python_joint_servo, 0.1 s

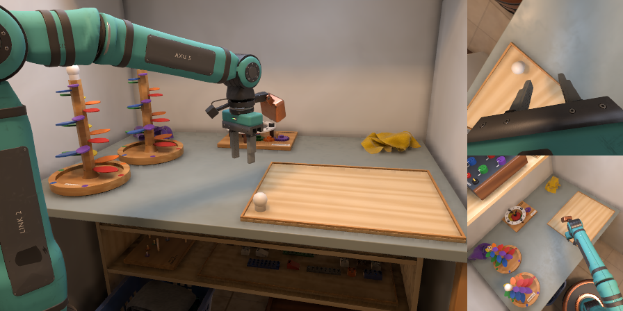R joints 36 -5 110 1 75 1, 495 -317 134, 1 0 -100, 61 79 1, 52. Base. Camera -456 -512 456, 93 22 -31, 21 -98 -4
arm.servo_j([0.635, -0.089, 1.919, 0.010, 1.303, 0.015])
arm.gripper.move(0.052)
base.move(0.000, 0.000, 0.000)

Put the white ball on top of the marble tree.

arm.servo_j([0.744, -0.090, 1.982, -0.001, 1.239, -0.126])
